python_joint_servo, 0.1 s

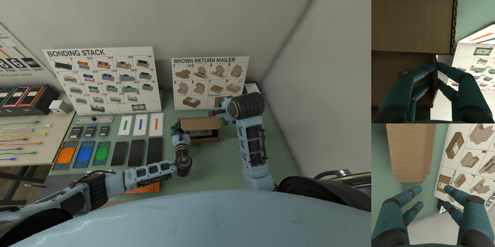R joints -3 4 -9 136 -8 -102 1, 441 -224 1067, 53 -11 -84, 85 11 52, 41, tips 19 -29 131, 19 28 131, -19 28 131, -19 -28 131. L joints 23 14 -85 91 -52 -76 8, 455 -21 956, 96 -3 -27, 2 100 -4, 0, tips 19 12 129, 19 -1 128, -19 -5 130, -19 8 130. Torso joints 853. Base. Head -7 59. Camera 120 -9 1537, 51 -6 -86, -12 -99 0
right.servo_j([-0.044, 0.065, -0.159, 2.378, -0.147, -1.782, 0.023])
right.gripper.move(0.041)
right.move_thumb(0.019, -0.029, 0.131)
right.move_index(0.019, 0.028, 0.131)
right.move_middle(-0.019, 0.028, 0.131)
right.move_ring(-0.019, -0.028, 0.131)
left.servo_j([0.400, 0.246, -1.478, 1.595, -0.902, -1.328, 0.145])
left.gripper.move(0.000)
left.move_thumb(0.019, 0.012, 0.129)
left.move_index(0.019, -0.001, 0.128)
left.move_middle(-0.019, -0.005, 0.130)
left.move_ring(-0.019, 0.008, 0.130)
torso.move(0.853)
base.move(0.000, 0.000, 0.000)
head.move(-0.119, 1.030)

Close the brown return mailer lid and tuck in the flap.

right.servo_j([0.080, -0.078, -0.310, 2.277, -0.261, -1.883, 0.172])
right.gripper.move(0.040)
right.move_thumb(0.019, -0.028, 0.131)
right.move_index(0.019, 0.028, 0.132)
left.servo_j([0.400, 0.246, -1.478, 1.594, -0.902, -1.327, 0.146])
left.move_thumb(0.019, -0.003, 0.122)
left.move_index(0.019, 0.020, 0.113)
left.move_middle(-0.019, 0.022, 0.111)
left.move_ring(-0.019, -0.022, 0.110)
